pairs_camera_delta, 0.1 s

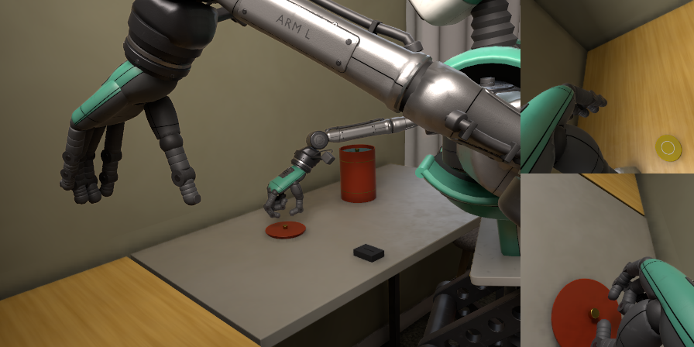R 65 117 1258, 5 97 25, -94 12 -31, 14, tips 17 27 107, 17 68 107, 7 43 74, -10 40 66, -21 39 60. L -120 17 488, 10 96 25, 89 3 -46, 96, tips 15 12 123, 21 -106 124, 4 -106 125, -13 -107 122, -28 -104 102. Base. Camera 477, -8 -96 -26

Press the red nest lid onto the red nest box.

R: position x=-3 y=+6 z=-2 rotation rx=+0.1 ry=+0.0 rz=+0.3 grip=+1 thumb thumb_x=+0 thumb_y=+0 thumb_z=+0 index index_x=+0 index_y=+0 index_z=+0 middle middle_x=+0 middle_y=+0 middle_z=+0 ring ring_x=+0 ring_y=+0 ring_z=-1 little little_x=+0 little_y=-1 little_z=+0 | L: position x=+0 y=+0 z=+0 | base forward=+0 left=+0 turn_left=+0.0
